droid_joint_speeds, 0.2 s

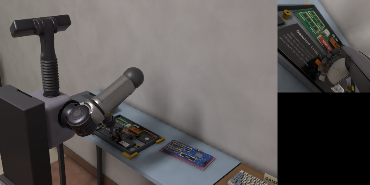R joints 120 13 36 129 46 58 -42, 407 -24 20, -1 0 -100, 100 -10 -1, 1, tips 15 29 91, 16 48 93, 5 38 53, -8 35 48. Torso joints 741. Base. Camera -699 -1060 991, 70 57 -43, 64 -77 3

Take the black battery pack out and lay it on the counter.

[0.03, -0.01, 0.02, -0.01, 0.05, -0.02, -0.03, 1.00, 0.000, 0.000, 0.000, 0.000, 0.000, 0.000, 0.000, 0.000, 0.000, 0.000, 0.000, 0.000, 0.000, 0.000, 0.000, 0.00]
